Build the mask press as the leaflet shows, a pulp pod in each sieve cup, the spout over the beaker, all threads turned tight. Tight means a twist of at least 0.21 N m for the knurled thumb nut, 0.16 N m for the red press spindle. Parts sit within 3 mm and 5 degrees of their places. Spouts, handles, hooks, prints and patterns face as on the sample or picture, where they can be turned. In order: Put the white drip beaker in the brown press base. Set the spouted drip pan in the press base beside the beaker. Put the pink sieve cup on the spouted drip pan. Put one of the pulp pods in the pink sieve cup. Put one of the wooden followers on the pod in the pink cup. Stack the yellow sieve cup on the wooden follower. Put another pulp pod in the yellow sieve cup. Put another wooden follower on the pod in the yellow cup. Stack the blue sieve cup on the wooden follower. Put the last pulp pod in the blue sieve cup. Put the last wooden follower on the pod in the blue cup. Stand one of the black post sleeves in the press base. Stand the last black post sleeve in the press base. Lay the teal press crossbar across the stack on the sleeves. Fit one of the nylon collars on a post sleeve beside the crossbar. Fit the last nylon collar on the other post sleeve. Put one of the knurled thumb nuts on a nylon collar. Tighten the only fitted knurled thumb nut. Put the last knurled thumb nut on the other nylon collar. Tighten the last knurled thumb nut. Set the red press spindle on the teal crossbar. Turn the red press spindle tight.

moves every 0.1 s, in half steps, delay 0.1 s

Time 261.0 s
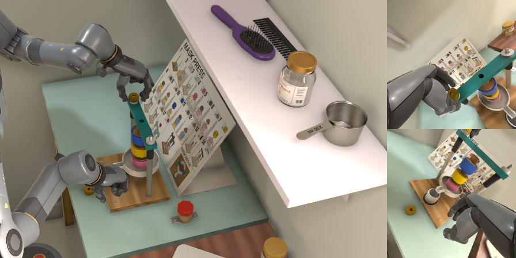C543 R466819519500600500573500568028t516524623i526570625m506569624r487540567e421746420 L479776575501600500403501475035t517479624i526428625m506428624r487460566e385766615

Lt500495500i499506500m500505500
Lt500495500i499506500
Lt500495500i499507500m500505500
Lt500500499i499507500m500505500
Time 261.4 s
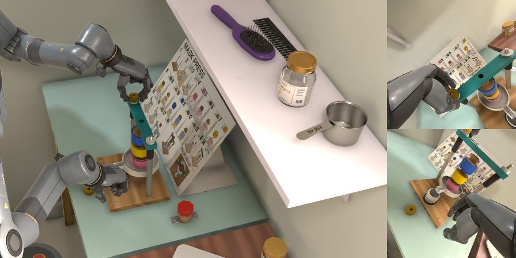C543 R466819518500600500573500568028t516524623i526570625m506569624r487540567e421746420 L479776575501600500403501475028t517476624i525432625m506431625r487460566e385766615

Li499507499m500505500
Lt500501500i500502499m500505500
Lm500505500
Lt501487498i499509498m500505498r500500499
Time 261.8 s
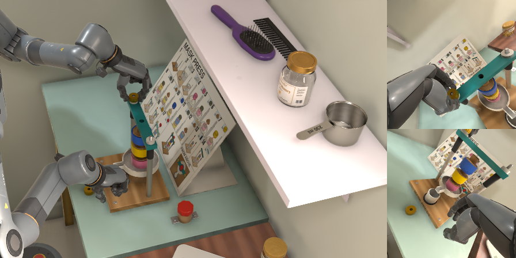C543 R466819518500600500573500568028t516524623i526570625m506569624r487540567e421746420 L479776575501600500403501475023t517476623i525437625m506437625r487460566e385766615

Lt502473491i499516495m500510495r500500497
L498500499500508500500t504464486i498520493m500515492
L498500499500542500500t504465485i498521492m500516492r500500497
L500500500500582500500t503469488i498519493m500514493r500500497
